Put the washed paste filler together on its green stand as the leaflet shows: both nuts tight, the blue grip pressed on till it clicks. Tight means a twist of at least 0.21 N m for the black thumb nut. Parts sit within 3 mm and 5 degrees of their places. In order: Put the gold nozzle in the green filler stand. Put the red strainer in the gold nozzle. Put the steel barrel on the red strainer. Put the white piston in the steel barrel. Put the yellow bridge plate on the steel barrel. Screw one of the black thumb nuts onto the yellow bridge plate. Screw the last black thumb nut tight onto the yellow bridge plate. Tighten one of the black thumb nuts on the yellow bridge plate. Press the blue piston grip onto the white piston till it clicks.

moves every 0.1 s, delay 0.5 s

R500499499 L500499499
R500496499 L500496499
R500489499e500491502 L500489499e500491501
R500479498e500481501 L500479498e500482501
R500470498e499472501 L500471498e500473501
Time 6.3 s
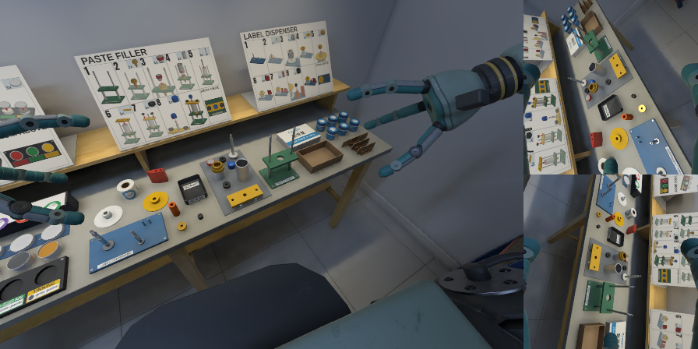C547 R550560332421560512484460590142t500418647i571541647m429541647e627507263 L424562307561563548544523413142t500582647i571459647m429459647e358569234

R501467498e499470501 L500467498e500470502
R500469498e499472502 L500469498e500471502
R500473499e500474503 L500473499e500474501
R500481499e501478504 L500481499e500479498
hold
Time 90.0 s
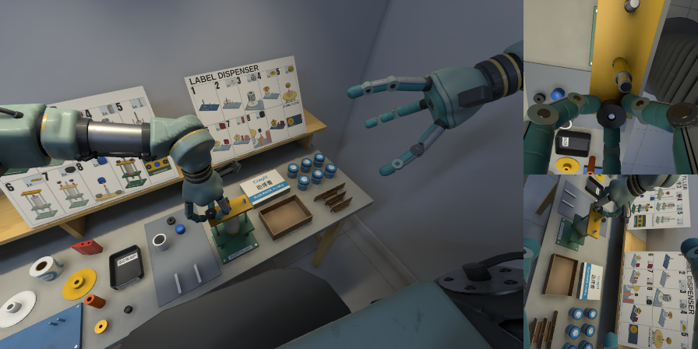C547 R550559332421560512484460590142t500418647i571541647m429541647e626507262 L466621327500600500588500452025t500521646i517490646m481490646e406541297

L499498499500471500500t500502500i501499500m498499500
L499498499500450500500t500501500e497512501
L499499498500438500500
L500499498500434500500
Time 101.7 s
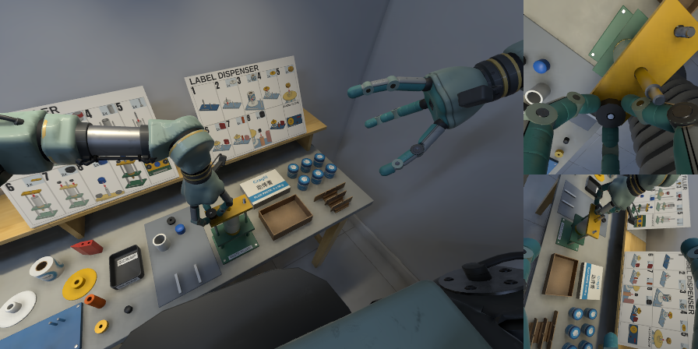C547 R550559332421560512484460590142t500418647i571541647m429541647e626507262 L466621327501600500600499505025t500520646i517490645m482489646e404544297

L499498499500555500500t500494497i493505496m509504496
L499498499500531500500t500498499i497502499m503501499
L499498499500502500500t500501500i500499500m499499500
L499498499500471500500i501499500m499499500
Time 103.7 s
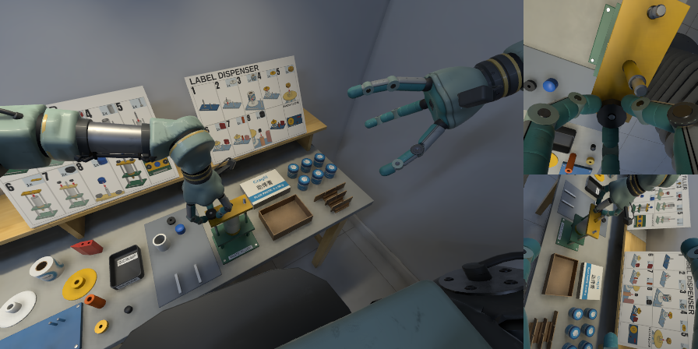C547 R550559332421560512484460590142t500418647i571541647m429541647e626507261 L466621327500600500596500471025t500520645i517490646m482489646e405541297

L499498499500502500500t500501500i500499500m499500500e500504501
L499499499500471500500t500501500i501499500m498499500
L499499498500449500500
L499499499500438500500
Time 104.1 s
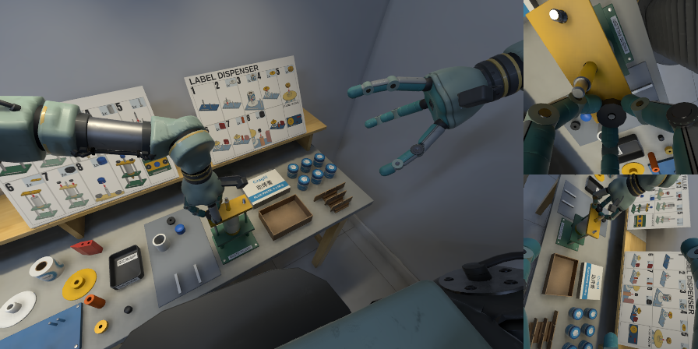C547 R550559331421560512484460590142t500418647i571541647m429541647e626507261 L466621326500600500547500412025t500520646i517491646m482489646e407537297

L499499499500434500500m501500500
L499499499500433500500m501500500
L499499498501435500500t500497500i497501500m502502500
L499498498501444500500t500501500m503503500
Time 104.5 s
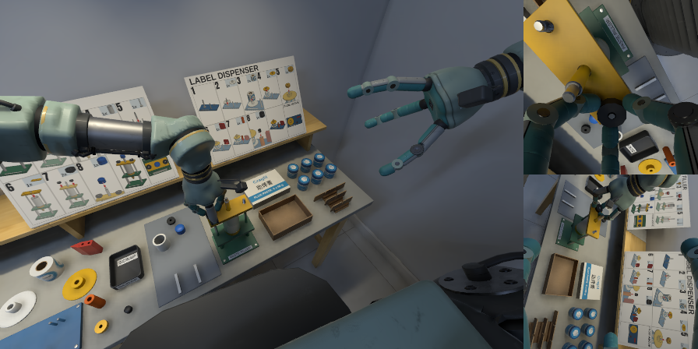C547 R550559332421560512484460590142t500418647i571541647m429541647e626507262 L466621327500600500548500412028t500522646i518490646m480488646e407537297

L500499498500461500500t500499499i498501499m502502499
L500499498500497500500t500495498i494504497m507504497
L500499499500532500500t500490496i488506494m511507494
L500499498500556500500i487506494m512508494
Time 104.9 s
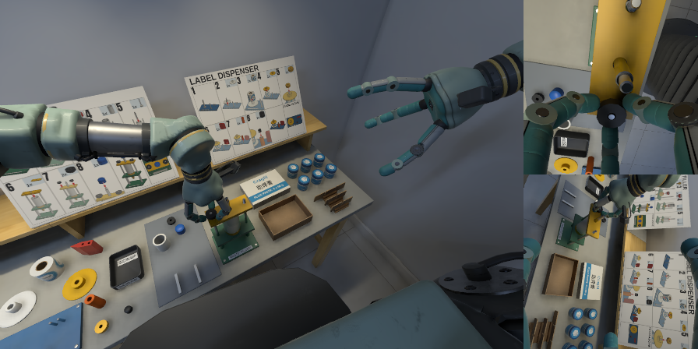C547 R550559332421560512484460590142t500418647i571541647m429541647e626507262 L466621327500600500596500472029t500522646i519490646m480488646e406541297

L500498498500565500500i488507494
L499498498500567500500t500495498i494505496m508504496
L499498498500567500500t500494498i492506496m510505496
L499498498500563500500t500493497i491506495m511505495
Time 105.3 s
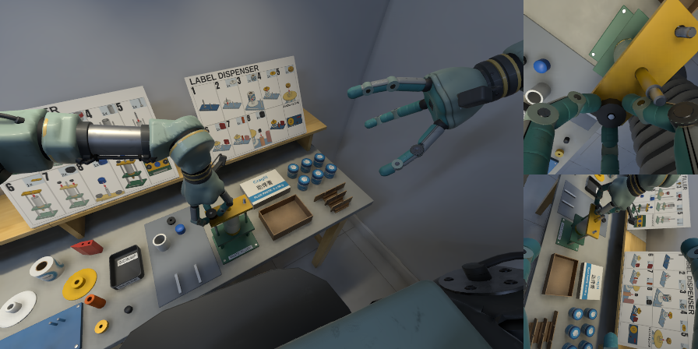C547 R550559332421560512484460590142t500418647i571541647m429541647e626507262 L466622327500600500600500506026t500521646i517491646m482489646e405543297

L499498498500555500500t500494497i492505496m509504496
L499498499500531500500t500498499i497502499m503501499
L499498499500502499500t500501500i500499500m499500500
L499498499500471499500t500501500i501499500m498499500
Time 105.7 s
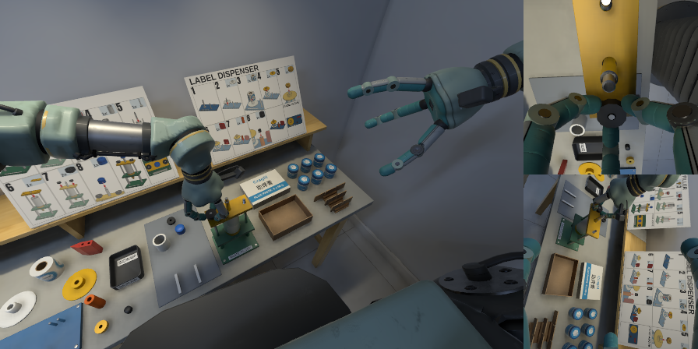C547 R550559331421560512484460590142t500418647i571541647m429541647e626507261 L466622326500600500576500436025t500521646i516490645m482490646e406539297

L499499499500450500500m499500500
L499499499500438500500
L499499498500434500500e496516501
L499499498500433500500
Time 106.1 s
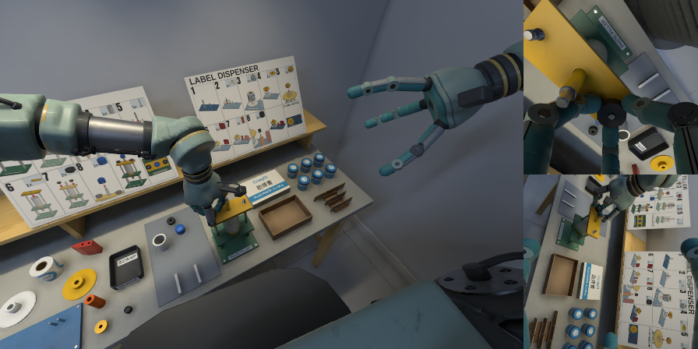C547 R550559331421560512484460590142t500418647i571541647m429541647e626507262 L466622327500600500531500405025t500521646i517490646m482489646e407536297

L499499498500436500500
L499499499500455500500
L500499498500476500500
hold
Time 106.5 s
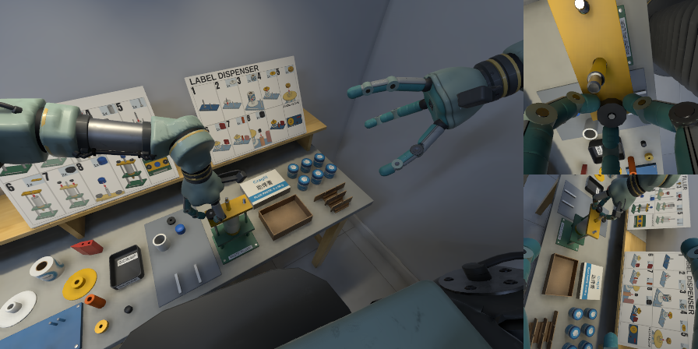C547 R550559332421560512484460590142t500418647i571541647m429541647e626507262 L466622327500600500577500437028t500523646i518490646m480489646e407538297

Lt500499500
hold
L499499499501499500500t500498501i501499501m499500500
L499499499501490500500t500497501
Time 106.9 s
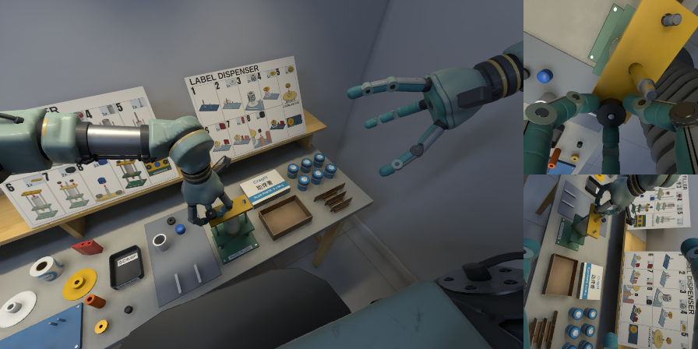C547 R550559332421560512484460590142t500418647i571541647m429541647e626507262 L466622327501600500600499498029t500522646i519490646m480489646e405543297

L499499499500485500500t500501500m501500500
L499499498500504500500t500497498i494503498m506503498
L499499499500533500500t500493496i489506495m511506495
L499499499500556500500t500491496i488507494m513507494
L500498499500565500500t500493497i492505496m510505496
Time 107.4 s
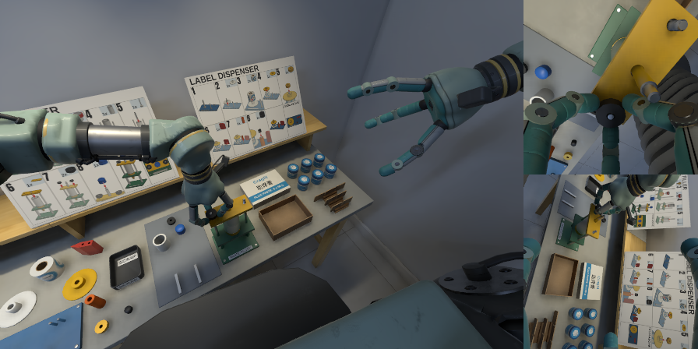C547 R550559332421560512484460590142t500418647i571541647m429541647e626507262 L466622327500600500600500502029t500522646i519489646m480488646e405543297

L500498498501567500500i492505496
L499498498501567500500t500492497i491506496m511505496
L499498499501563500500t500491497i489507495m513506495
L499498499500555500500t500493497i491505496m510505496
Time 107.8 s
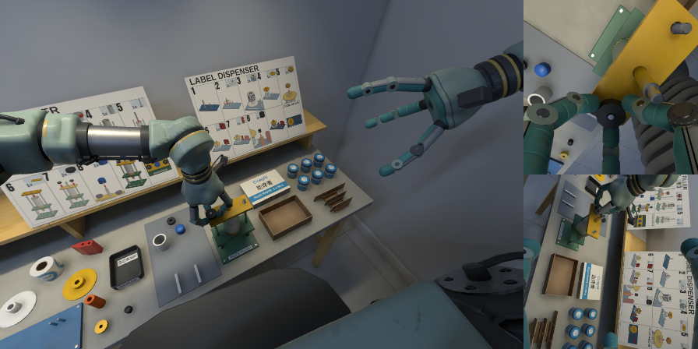C547 R550559332421560512484460590142t500418647i571541647m429541647e626507262 L466622327500600500600500498026t500521646i517490646m481490646e405543297

L499498499500531500500t500497499i497501499m503502499
L499498499500502500500t500501500i500499500m499499500
L499498499500471500500i501499500m498499500
L499499499500450500500
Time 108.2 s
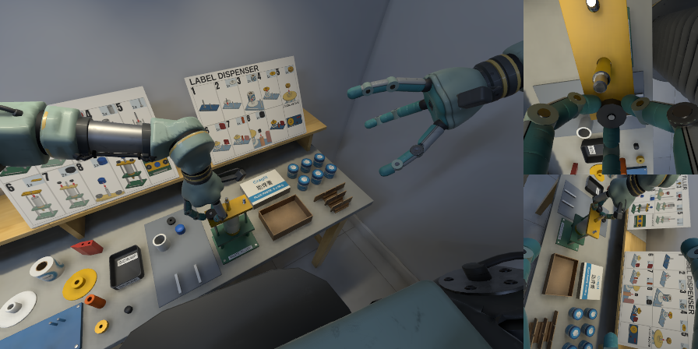C547 R550559332421560512484460590142t500418647i571541647m429541647e626507262 L466622327500600500570500428025t500521645i517490646m481490646e406539297

L500499499500438500500
L499499498500434500500
L500499498500433500500t500499499
L499499498500435500500t500497500i498501500m503501500
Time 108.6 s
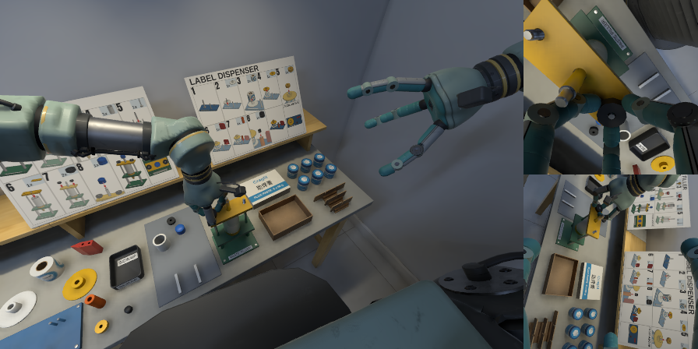C547 R550559332421560512484460590142t500418647i571541647m429541647e626507262 L466622327500600500532500405026t500522646i518490646m481490646e407537297

L500499499500444500500t500501501
L499499499500461500500t500500501m502500499
L499499498500496500500t500496498i494503497m506504497
L500499498501532500500t500491496i489506494m511507494
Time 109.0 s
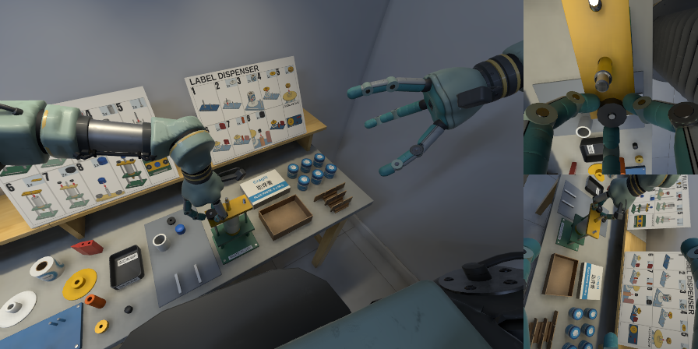C547 R550559332421560512484460590142t500418647i571541647m429541647e626507262 L466622327500600500583500445029t500523646i519489646m480489646e406539297

L500499498501556500500t500494497i492504496m508506496
L500498498500565500500m508504497
L500498498500567500500t500495498i493505497m509504497
L499498498500567500500t500494498i492506496m510504496
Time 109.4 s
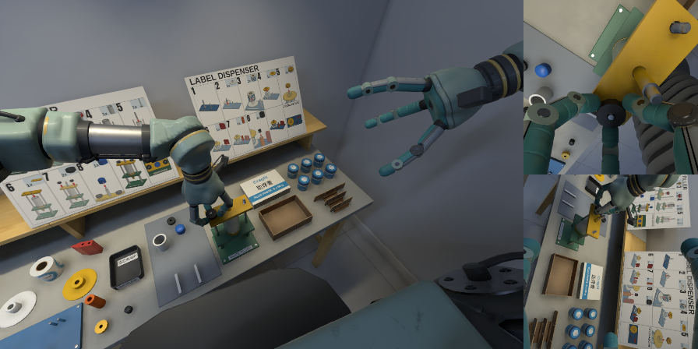C547 R550559332421560512484460590142t500418647i571541647m429541647e626507262 L466622327500600500600500509028t500522647i518490646m481488647e405543297

L499498498500564500500t500492497i490507495m512505495
L499498498500555500500t500494497i492505496m509504496
L499498499500531500500t500498499i497501499m503502499
L499498499500502500500t500501500i500499500m499500500
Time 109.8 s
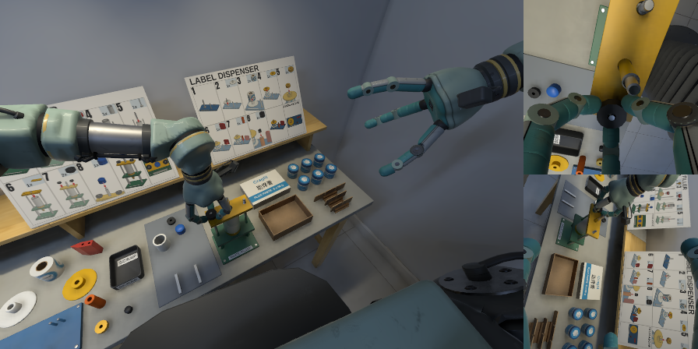C547 R550559332421560512484460590142t500418647i571541647m429541647e626507262 L466622327500600500592500461025t500521646i516490645m481490645e406540297

L499498499500471500500t500501500i501499500m498499500e496509500
L499498498500450500500
L499499498500438500500
L499499498500434500500
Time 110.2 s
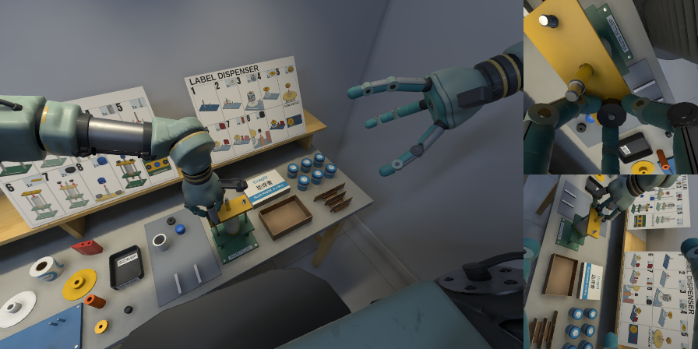C547 R550559331421560512484460590142t500418647i571541647m429541647e626507262 L466622326500600500540500409024t500521646i517491646m482489646e407536297

L500499499500433500500m500501500
L500499499500434500500t500501501i501499501m502501501
L499499499501444500500
L499499498501461500500t500501500m500499500
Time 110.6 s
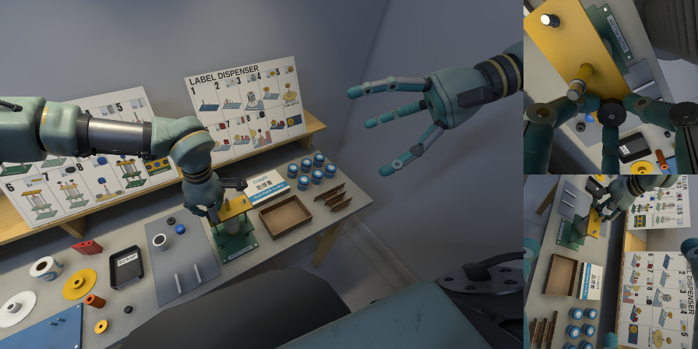C547 R550559332421560512484460590142t500418647i571541647m429541647e626507262 L466622327500600500556500417029t500523646i518490646m480488646e407538297

L499499498501497500500t500496498i494503497m504503497
L500499498500532500500t500492497i489506495m509506495
L500499499500556500500t500490496i487508493m513508494
L500498499500565500500t500494498i493505497m508504497
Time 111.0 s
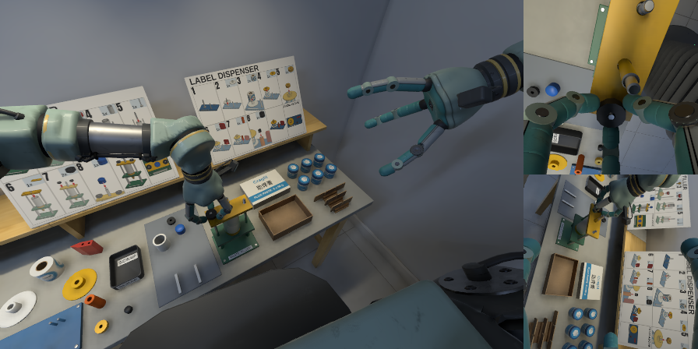C547 R550559332421560512484460590142t500418647i571541647m429541647e626507262 L466622327500600500598500481029t500523646i519489646m480489646e405542297

L500498498500567500500m508504497
L500498498500567500500t500493498i492506496m510505496
L499498498500563500500t500492497i490507495m512506495
L499498499500555500500t500494497i492506496m509505496
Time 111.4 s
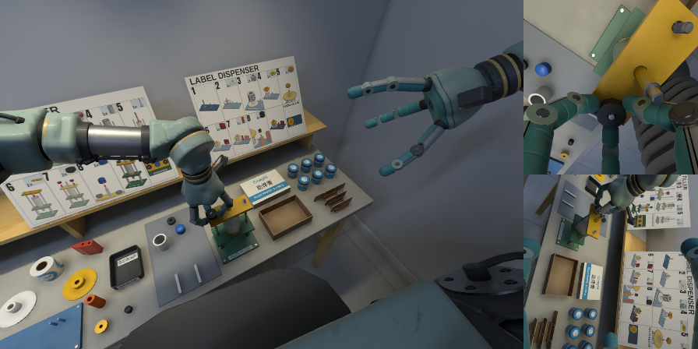C547 R550559332421560512484460590142t500418647i571541647m429541647e626507262 L466622327500600500600500498026t500522646i517490646m481489646e405543297

L499498499500531500500t500498499i497502499m503502499
L499498499500502500500t500501500i500499500m499500500
L499498498500471500500i501499500m499499500
L499499498500450500500
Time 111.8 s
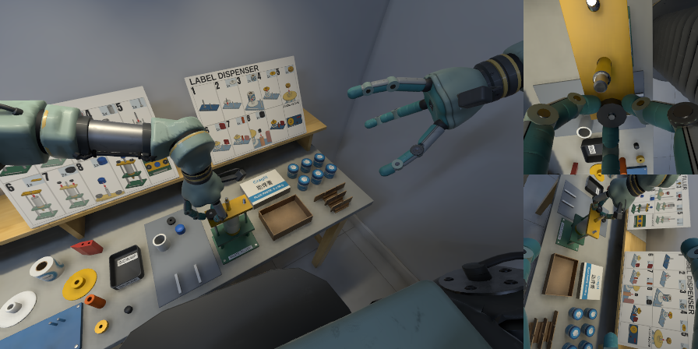C547 R550559332421560512484460590142t500418647i571541647m429541647e626507262 L466622327500600500570500428025t500521646i517490646m482489646e407538297

L499499499500438500500
L499499499500434500500
L499499499500433500500
L500499498501436500500
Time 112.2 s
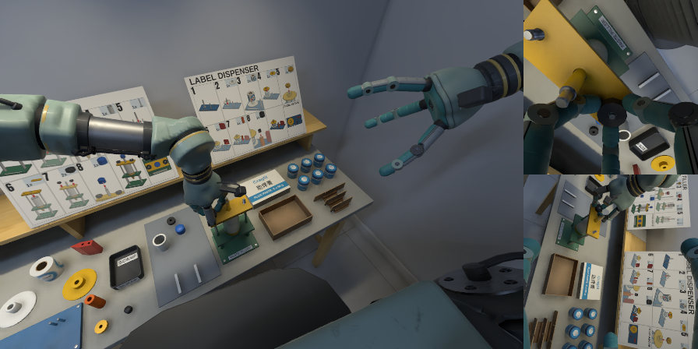C547 R550559332421560512484460590142t500418647i571541647m429541647e626507262 L466622327500600500532500405027t500522646i517490646m481489646e407536297

L500499498501455500500
L500499498501476500500m500501500
hold
hold
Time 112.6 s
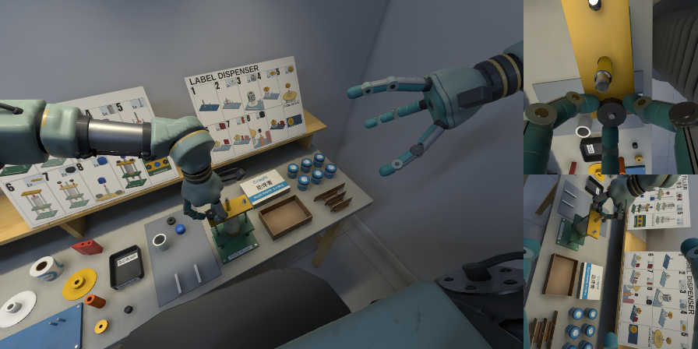C547 R550559332421560512484460590142t500418647i571541647m429541647e626507262 L466622327500600500583500445028t500523646i518489646m481488646e406539297

hold
L499499499500490500500t500498501i498501501m502502501
L499499499500485500500t500497501i498502501m503502501
L499499499500504500500t500497501i501500501m501501501
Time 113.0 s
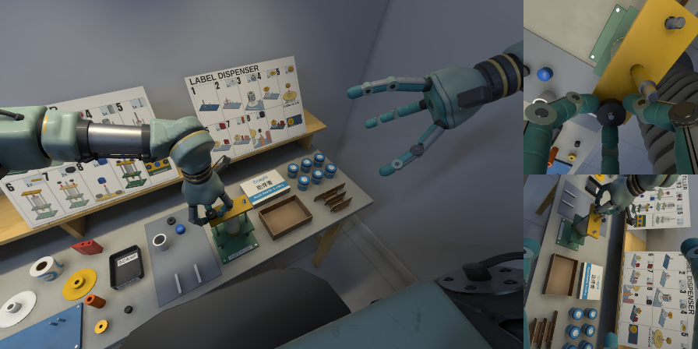C547 R550559332421560512484460590142t500418647i571541647m429541647e626507262 L466622327500600500600500500028t500522646i518489646m481488646e405542297

L499499499500533500500t500498498i496502497m504503497
L499499499500556500500t500494496i490505494m509506494e504494501
L499499499500564500500t500491495i487507493m514507493
L500498498500567500500
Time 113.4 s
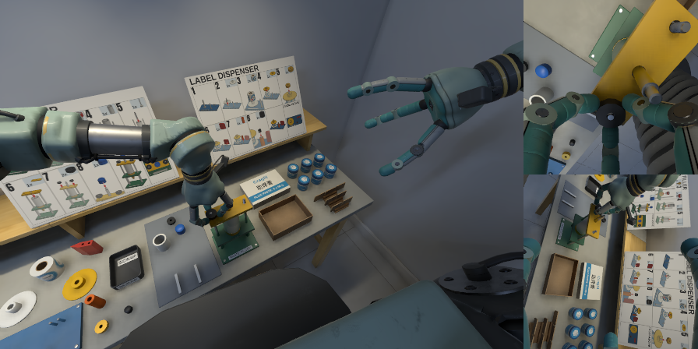C547 R550559332421560512484460590142t500418647i571541647m429541647e626507262 L466622327500600500600500507028t500522646i518489646m480488647e405542297

L500498498500567500500t500491496i490506495m513505494
L499498498500564500500
L499498499500555500500t500493497i492505496m510504496
L499498499500530500500t500498499i497502499m503501499
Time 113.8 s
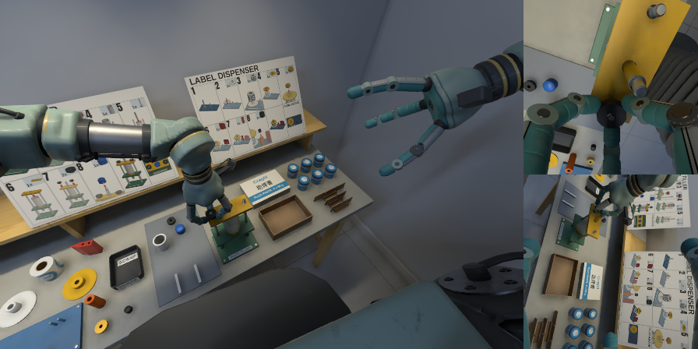C547 R550559332421560512484460590142t500418647i571541647m429541647e626507262 L466622327500600500596500470025t500521646i516490645m481491646e406541297

L499498499500502500500t500501500i500499500m499500500
L499498499500471499500t500502500i501499500m498499500
L499498499500450499500t500501500
L499498498500438500500
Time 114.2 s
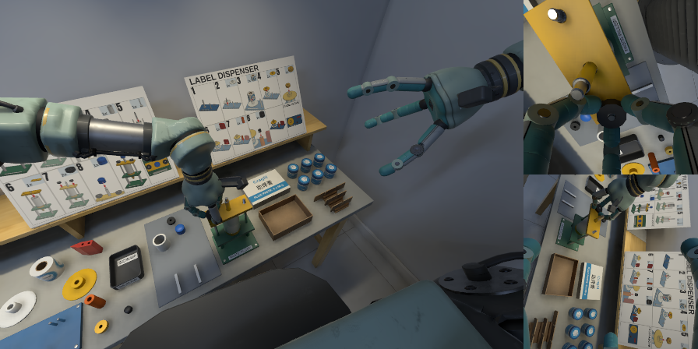C547 R550559332421560512484460590142t500418647i571541647m429541647e626507262 L466622326500600500547500412024t500520646i516490645m482491646e407538297

L499499498500434500500
L500499498500433500500
L500499498500435500500t500497500i499501501m503500500
L500499498500444500500i498501501m500499500
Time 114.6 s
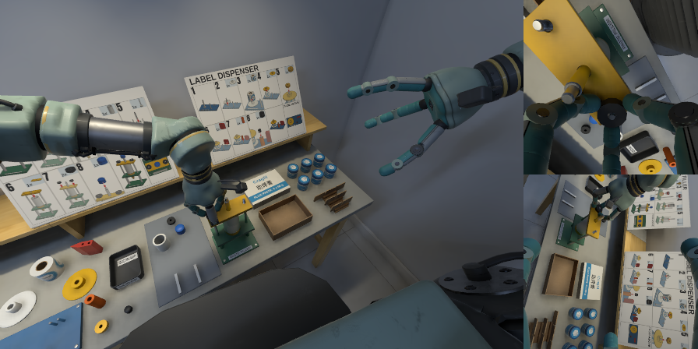C547 R550559332421560512484460590142t500418647i571541647m429541647e626507262 L466622327500600500548500412028t500523646i518490646m480490646e407537297

L499499499500461500500t500496501i502499501
L499499498500497500500t500499500i498501499m503502499
L499499498500532500500t500496498i492504496m509506497
L499499498501556500500m508505497
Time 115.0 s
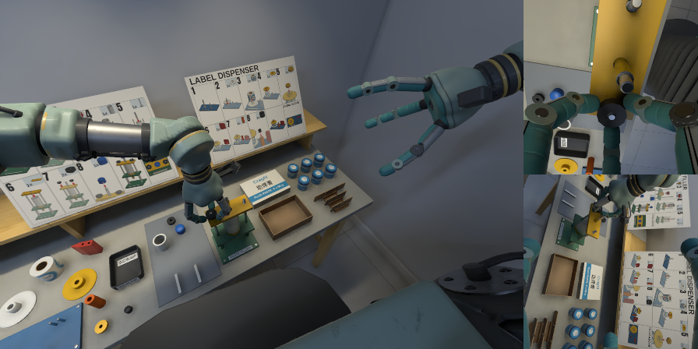C547 R550559332421560512484460590142t500418647i571541647m429541647e626507262 L466622327500600500596500472029t500523646i518489646m479489646e406540297

L499499499501565500500t500495497m507503497
L499499499501567500500t500494497i492505496m508502497
L500499499500567500500t500493497i491506496m510502496
L500498499500563500500t500491497i490507495m511503496
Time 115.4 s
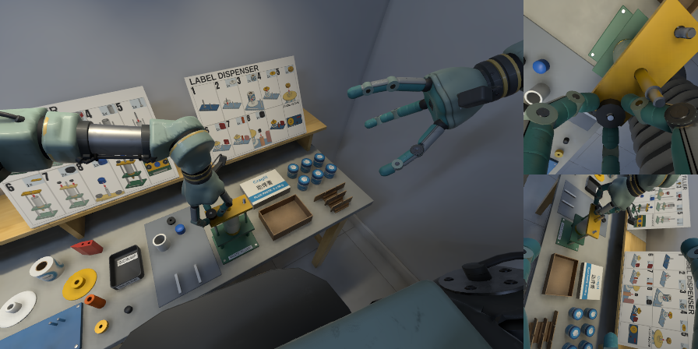C547 R550559332421560512484460590142t500418647i571541647m429541647e626507262 L466622327500600500600500506028t500521647i519490646m480489646e405542297

L499498499500555500500t500493497i492506496m509503496
L499498499500531500500t500498499i497502499m503501499
L499498499500502500500t500501500i501499500m499500500
L499498499500471500500t500502500i501499500
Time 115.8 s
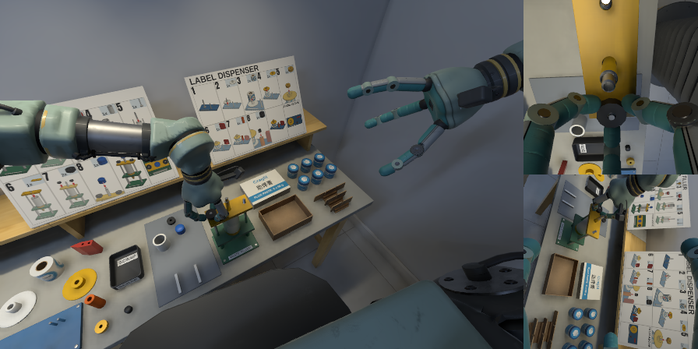C547 R550559332421560512484460590142t500418647i571541647m429541647e626507262 L466622327500600500577500436025t500521646i517490646m481491646e406539297

L499499499500450500500m499499500e495511500
L499499498500438500500
L500499498500434500500
L500499498500433500500
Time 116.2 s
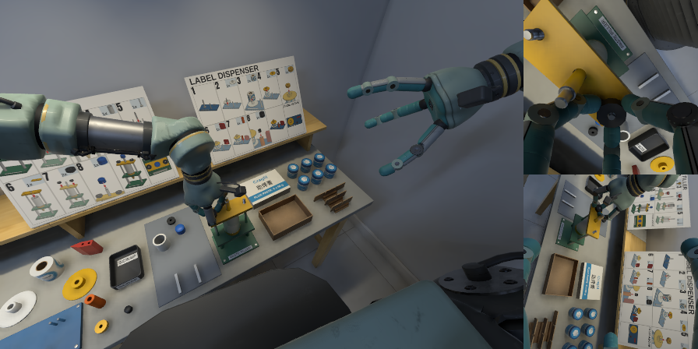C547 R550559332421560512484460590142t500418647i571541647m429541647e626507262 L466622327500600500531500405026t500521646i517490646m481491646e407536297

L500499498500435500500t500497501i501499501m503500501
L499499498500444500500t500496501m500498501
L499499499500460500500
L499499499500494500500t500498498i495503498m504503498
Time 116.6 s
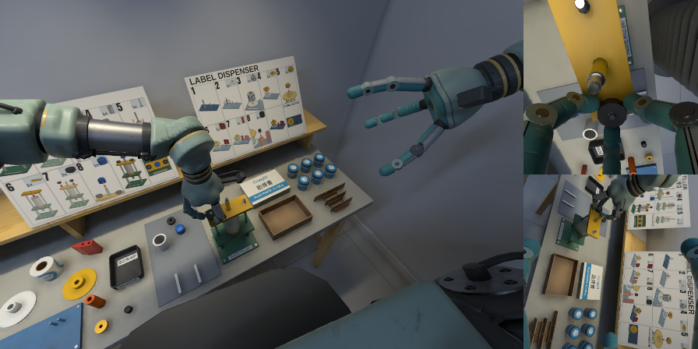C547 R550559332421560512484460590142t500418647i571541647m429541647e626507262 L466622327500600500577500437029t500523646i518489646m480490646e406538297

L499499499501527500500t500494496i490506495m509506495
L499499499501550500500t500492495i488507494m512507494
L499499498501558500500i490507495
L500498498500559500500t500494498i494505497m509503497
